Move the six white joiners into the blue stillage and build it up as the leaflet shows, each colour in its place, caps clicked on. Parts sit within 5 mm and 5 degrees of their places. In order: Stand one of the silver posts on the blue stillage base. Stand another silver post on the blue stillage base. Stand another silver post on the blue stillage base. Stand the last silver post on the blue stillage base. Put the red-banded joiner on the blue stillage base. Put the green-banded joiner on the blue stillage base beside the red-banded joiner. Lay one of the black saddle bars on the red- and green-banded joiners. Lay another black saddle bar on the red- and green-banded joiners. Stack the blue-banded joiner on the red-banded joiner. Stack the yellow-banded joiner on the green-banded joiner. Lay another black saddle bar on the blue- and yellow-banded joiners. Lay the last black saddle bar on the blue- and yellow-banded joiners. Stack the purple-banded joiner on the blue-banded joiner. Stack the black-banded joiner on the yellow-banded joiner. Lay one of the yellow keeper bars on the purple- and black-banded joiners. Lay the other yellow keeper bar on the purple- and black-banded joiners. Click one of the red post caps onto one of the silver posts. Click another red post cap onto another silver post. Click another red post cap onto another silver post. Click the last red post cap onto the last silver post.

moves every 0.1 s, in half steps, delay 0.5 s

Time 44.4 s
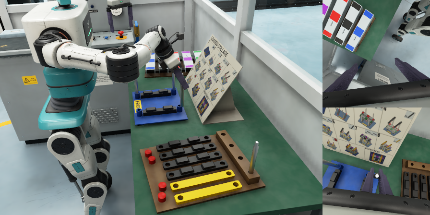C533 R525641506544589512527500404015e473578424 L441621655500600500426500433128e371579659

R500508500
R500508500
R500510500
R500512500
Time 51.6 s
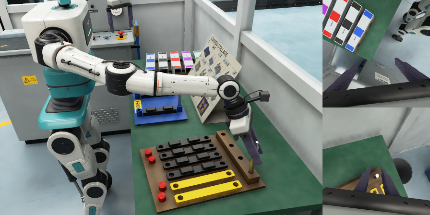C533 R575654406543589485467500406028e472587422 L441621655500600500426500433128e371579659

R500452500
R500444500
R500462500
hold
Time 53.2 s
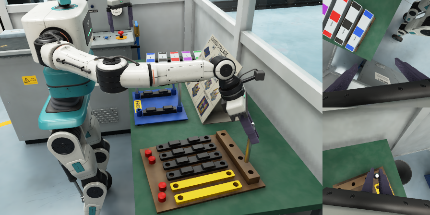C533 R572641415545589489476500403015e468581416 L441621655500600500426500433128e371579659

R458466597501472501500e493482495
R455466597501470501500
R454466595501470501500
R452468594501472501500
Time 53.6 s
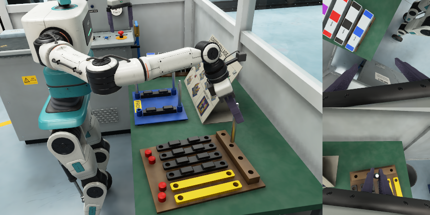C533 R563634435546589498496500400015e463579410 L441621655500600500426500433128e371579659

R454468595500472500500
R452466594500470500500
R451466592501470501500
R448466592501470501500e514478519
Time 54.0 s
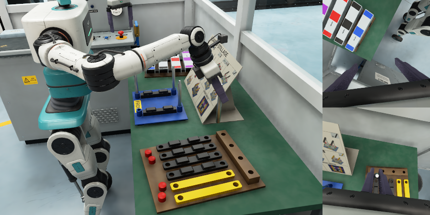C533 R553626456545589508518500402015e461576409 L441621655500600500426500433128e371579659

R448468592500472500500e517478522
R447466590500472500500
R445468589501470501500
R445472589501470501500
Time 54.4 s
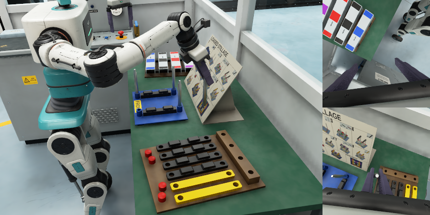C533 R543619476542589517539500408015e463573411 L441621655500600500426500433128e371579659

R444476590500470500500
R444488590500470500500
R443504589501470501500
R441528585501472501500e523502538
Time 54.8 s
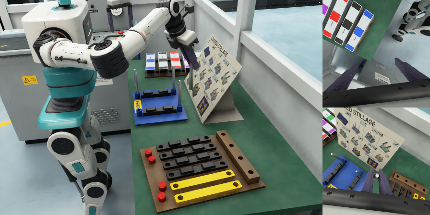C533 R531612496537589526558500418015e467569416 L441621655500600500426500433128e371580659

R445546579500472500500
R446554578500474500500
R445554576501474501500
R446556575503474500500
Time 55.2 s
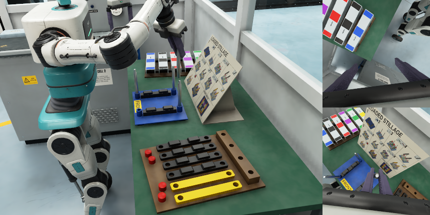C533 R519608516530589534575500433015e472567424 L441621655500600500426500433128e371580659

R445556573501472499500
R443556575500472500500
R445554573500474500500
R451548562501478501500
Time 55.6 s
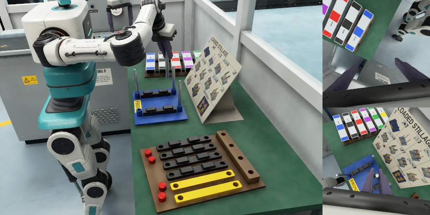C533 R507618533522589539587500450015e477569433 L441621655500600500426500433128e371579659

R457540551501480501500
R470530538501484499500e507512534
R479518527501490499500e504506523
R488510513e502502511
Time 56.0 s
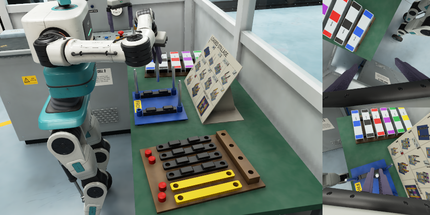C533 R494631550514589543595500469015e482575444 L441621655500600500426500433128e371579659

hold
hold
hold
hold
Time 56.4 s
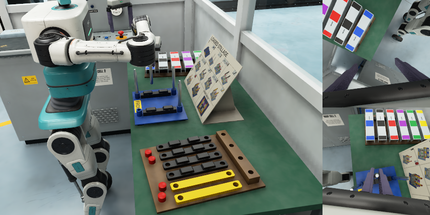C533 R486639560508589544598500482015e485580454 L441620655500600500426500433128e371579659

B500500494
B500500483
B500500470
L503500497 B500500459
B500500449
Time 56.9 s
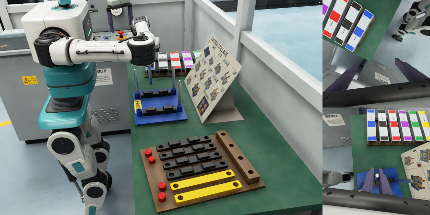C533 R485640561508589545599500483015e485580456 L441621655500600500426500433128e371579659

R500500497 L501500499 B500500440
B500500433
B500500428
B500500425
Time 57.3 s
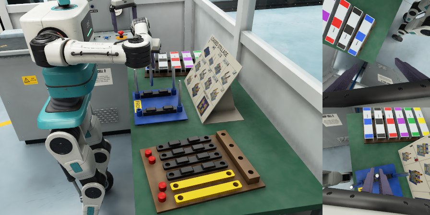C533 R487640555511589544597500477015e481580451 L450621652500600500422500438128e377579660

B500500423
L501500499 B500500424
B500500427
R500498500499500501500 L500500500 B500500432
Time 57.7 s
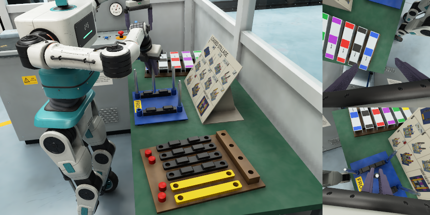C533 R491640535519589542591500459015e467580436 L473621638500600500411500454128e402579660

B500500439
L499500501 B500500448
B500500457
L499500501 B500500468
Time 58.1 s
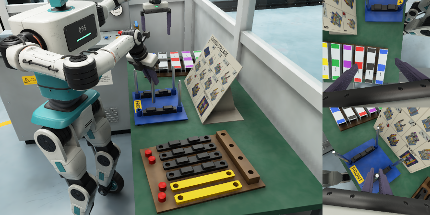C533 R491640512528589536579500439015e445580420 L497621615500600500403500476128e433579653

R500500503 L500500503 B500500480
L500500503
L500500503
R501500501
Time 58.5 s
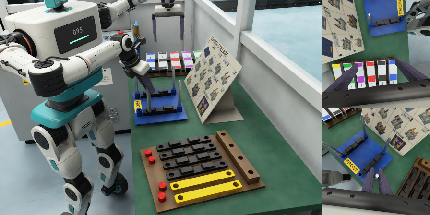C533 R487639494533589531567500426015e424580412 L511621595500600500400500493128e457579643

hold
hold
hold
hold
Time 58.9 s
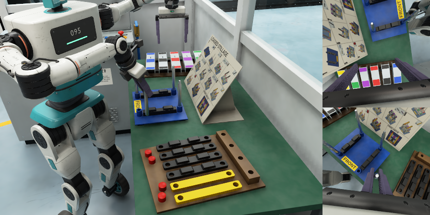C533 R486639489535589529563500423015e417580410 L514621589500600500400500498128e464579638

R489500518
R478502538
R469504555
R467504562
R467506559
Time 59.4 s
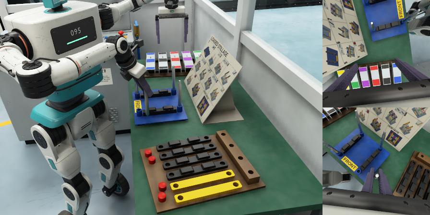C533 R486640489535589529563500423015e417580410 L514621589500600500400500498128e464579638

R470510551
R478514538
R487514525
R494512511
